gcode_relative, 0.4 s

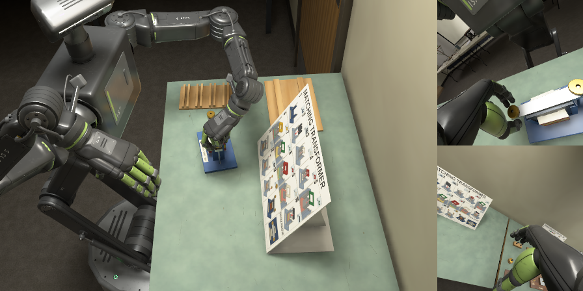R 286 -400 499, 0 0 -100, 100 0 0, 96, tips 15 -12 123, 21 106 124, 4 106 125, -13 107 122, -28 104 102. L 362 23 121, 0 -1 -100, 84 54 -1, 33, tips 17 -21 125, 22 -71 126, 6 -69 125, -10 -43 57, -22 -41 52. Base. Camera 610 -888 1234, -17 62 -77, 98 19 -6

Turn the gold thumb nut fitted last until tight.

T2 G91 G1 X0.5 Y-0.4 Z5.9 A0.0 B0.0 C0.0 S38.7
T2 M100 (thumb) -0.9 -2.2 -0.5
T2 M100 (index) 0.6 2.4 -0.5
T2 M100 (middle) 1.0 1.1 0.0
T2 M100 (ring) 0.1 -0.7 4.6
T2 M100 (little) 0.8 2.3 5.2
